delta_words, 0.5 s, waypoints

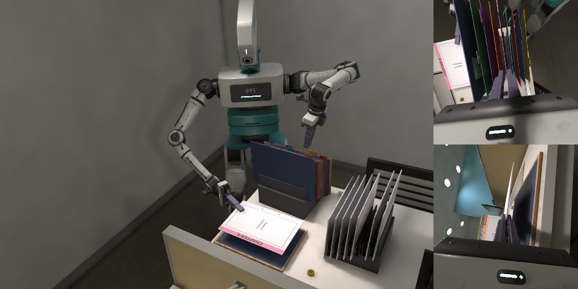R -5 1074 1259, 50 0 -87, 0 100 0, 3. L 305 810 1345, -14 98 17, 62 -4 78, 11. Base. Camera 1891, -5 50 87, 99 11 0

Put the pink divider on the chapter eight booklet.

R down 13 tipaway 0 close 3 L down 5 away 1 tipaway 0 B500500500
